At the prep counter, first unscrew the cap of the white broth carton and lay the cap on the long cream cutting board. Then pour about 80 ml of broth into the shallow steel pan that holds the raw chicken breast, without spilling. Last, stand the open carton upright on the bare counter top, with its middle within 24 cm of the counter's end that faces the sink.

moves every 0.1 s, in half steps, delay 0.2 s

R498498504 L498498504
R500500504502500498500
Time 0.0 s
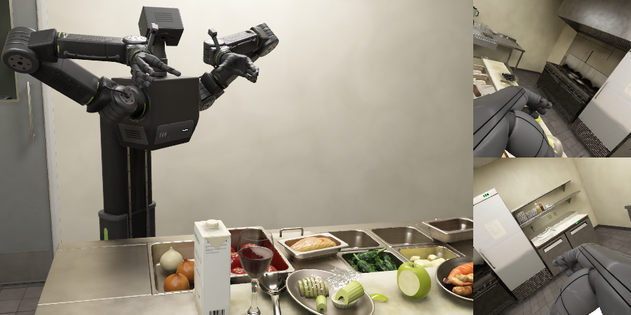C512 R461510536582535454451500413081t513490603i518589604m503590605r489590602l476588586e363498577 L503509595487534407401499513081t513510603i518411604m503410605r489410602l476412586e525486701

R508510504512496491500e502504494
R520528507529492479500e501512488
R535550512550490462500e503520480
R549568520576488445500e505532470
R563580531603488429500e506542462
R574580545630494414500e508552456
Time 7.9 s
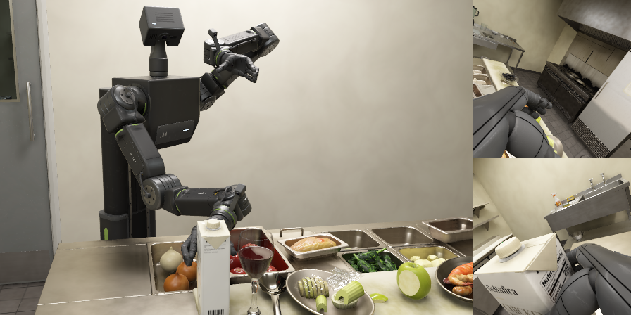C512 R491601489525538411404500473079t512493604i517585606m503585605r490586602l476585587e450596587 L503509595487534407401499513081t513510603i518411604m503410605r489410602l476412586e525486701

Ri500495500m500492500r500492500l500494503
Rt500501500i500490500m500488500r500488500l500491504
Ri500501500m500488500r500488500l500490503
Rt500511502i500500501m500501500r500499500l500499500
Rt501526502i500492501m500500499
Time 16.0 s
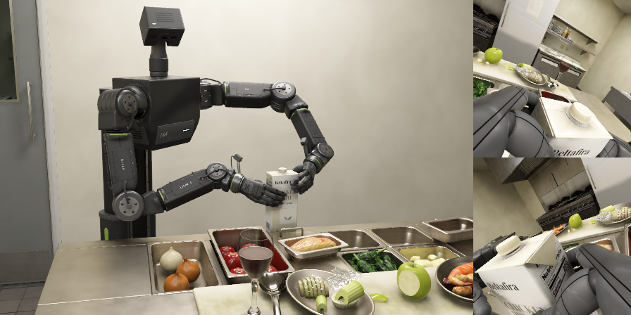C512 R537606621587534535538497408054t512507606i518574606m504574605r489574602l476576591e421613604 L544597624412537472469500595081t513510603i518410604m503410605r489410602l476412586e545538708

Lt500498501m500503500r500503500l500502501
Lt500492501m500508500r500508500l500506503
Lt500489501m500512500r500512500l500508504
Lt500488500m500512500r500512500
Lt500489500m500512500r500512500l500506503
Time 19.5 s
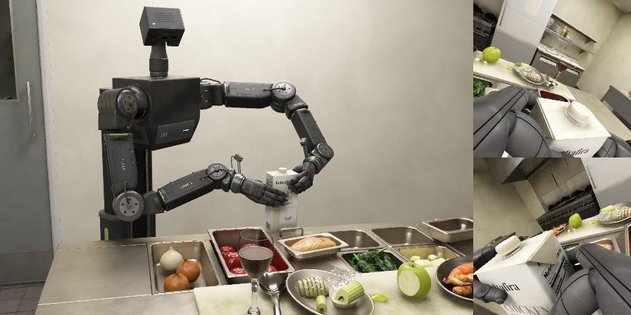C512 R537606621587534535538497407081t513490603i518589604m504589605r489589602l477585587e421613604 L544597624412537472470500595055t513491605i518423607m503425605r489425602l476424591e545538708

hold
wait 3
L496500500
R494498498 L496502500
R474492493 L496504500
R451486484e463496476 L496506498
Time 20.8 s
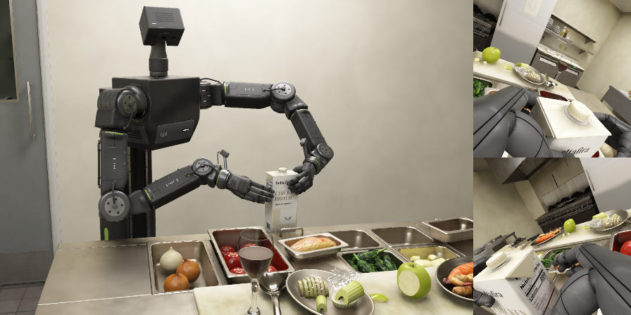C512 R523600616585538536540496409081t513490603i518589604m504589605r489589602l477587586e410611595 L544597624412537472470501595055t514491605i518423607m504425605r489425602l476424591e545538708

R500442498475478523500
R508444502475476523500
R508446504475478523500
R508454502477480521500
R506458510483482515500e564454449
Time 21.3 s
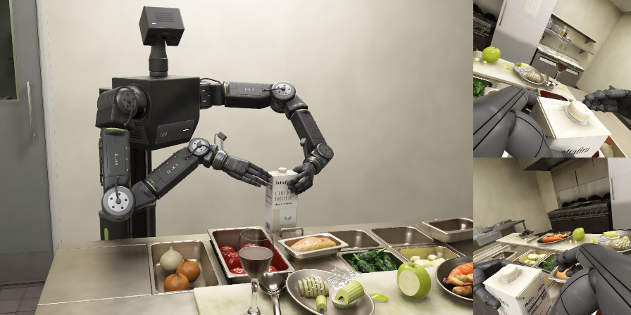C512 R522588616571558539556487418081t513490603i518589604m504589605r489590602l477587586e422604582 L544597624412537472470500595055t514491605i518423607m504425605r490425602l477424591e545538708

R509460522486480511500e577392390
R506466508487486513500e583312344
R506466490481488519500e579268350
R503462480479488523500e560292401
R503458488479486521500e542346448
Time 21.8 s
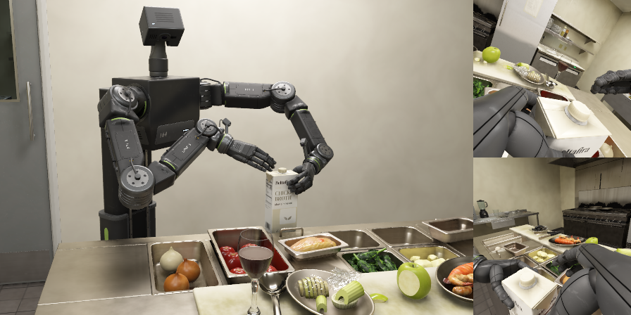C512 R524581618559571539567483428081t513490603i518589604m504589605r489590602l477587586e440577560 L544597624411537472470500595055t514491605i518423607m504425605r490425602l477424591e545538708

R504462498483486519500e529394475
Re518440491 Lt498464490i499507501r500504500l500501500
R500488500
hold
hold
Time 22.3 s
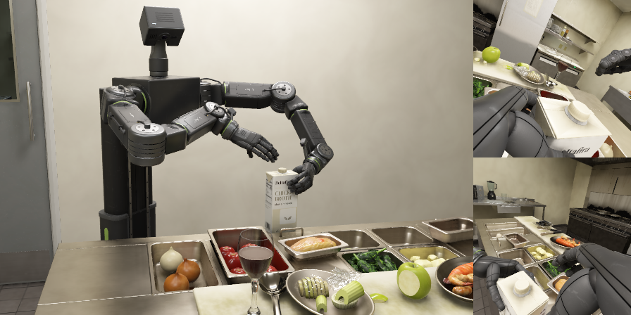C512 R524574617548581535574484435081t513490603i518589604m504589605r489590602l477587586e446554553 L544597624411537472470500595055t514491605i518422607m504425605r490425602l477425591e545538708

hold
hold
Lt497463490i500509501l500499500
R500500502
R502500502
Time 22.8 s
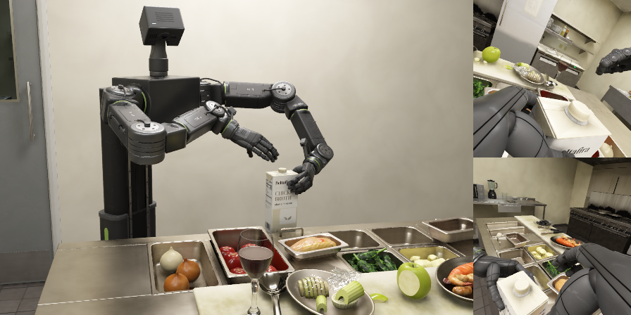C512 R524574617548581535574484435081t513490603i518589604m504589605r489590602l477587586e446554553 L544597624412537472470500595055t514491605i517422607m504425605r490425602l477424591e545538708

hold
hold
hold
hold
Rm500499500
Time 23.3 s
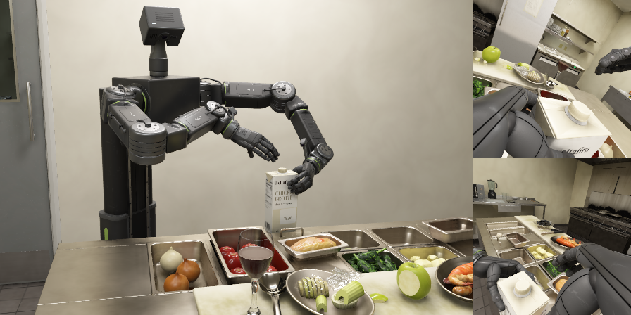C512 R525574617548581535574484435081t513490603i518589604m504589605r489590602l477587586e447554553 L544597624411537472470500595055t514491605i518423607m504425605r490425602l477424591e545538708

Ri498500500m499488500r500494501l499500500
Ri497500500m500463489r500468497l501483505
Ri496500500m501452469r502447475l504457498
Ri497500500m502466462r502456458l506449475
Rm501486474r502480462l504468461
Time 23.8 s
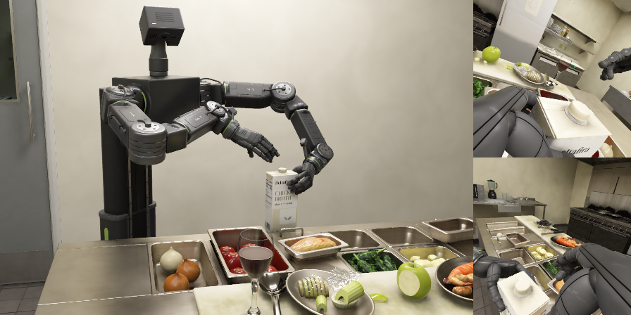C512 R525574617548581535574484435068t513490603i515589604m504551593r489554597l478565592e447554553 L544597624411537472470500595055t514491605i518423607m504425605r490425602l477424591e545538708

Rl501490469
Rm500499494l500500488
Rr500500498 Lt496463490i500508501r500505501l500501500
R502502502496496502500t500509500i500495501r500500497l501500497e506488502
R510504506490492508500t500513496i500490499r500500497e518468503
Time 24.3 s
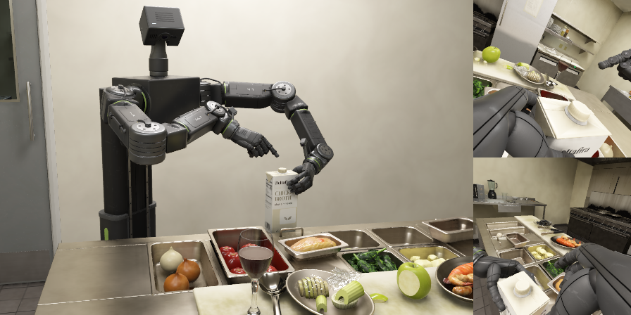C512 R525574617548581535574484435061t513490603i513589604m505537563r491534559l482532553e447554553 L544597624411537472470500595055t514491605i518423607m504425605r490425602l477424591e545538708

R518506507485486515500t500515489i500488494e526442503
R529508511479480521500t500512487i500488487e536422508 Lr500504500l500499500
R533510511475478523500t500511491i500489489e545410518
R535510512471476525500t500504496i500491493e549404530
R535510510471476525500t500503499i500497498e548412536 Ll500502501
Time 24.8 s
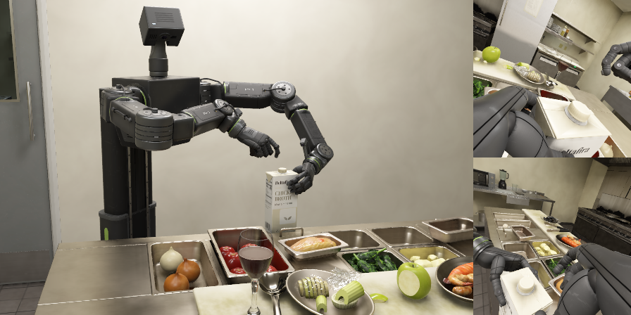C512 R529577618534589529583486446030t513511592i513570593m505537563r491534556l482532550e453541555 L544597624411537472470500595055t514491605i518423607m504425605r490425603l477423591e545538708

R535510510471476525500
R535512510471478525500t500505499i500496499m500500499r500500499
R535512512471476525500t500501500i500498500r500501500
R531514513475478525500t500504499i500495499r500500499
R527514511479482521500t501510498i502490497m500500497r500500498l500500498
